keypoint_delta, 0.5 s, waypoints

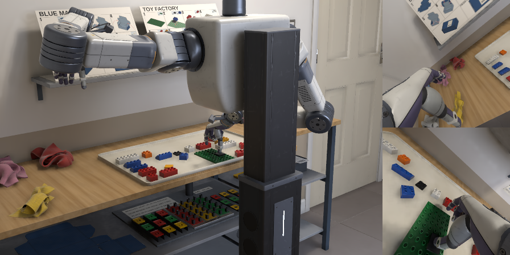R 76 616 1905, -8 99 12, -57 -14 81, 51, tips 15 2 124, 15 92 125, 6 44 74, -10 40 66, -21 38 59. L -375 261 1497, 0 100 0, 59 0 -81, 96, tips 15 12 123, 21 -106 124, 4 -106 125, -13 -107 122, -28 -104 102. Base. Camera 658, -1 27 96, 100 3 0

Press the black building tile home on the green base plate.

R502501498497499504502501497t500501500i500500501m500500500r500500500l501500499 L500500500 B500500500
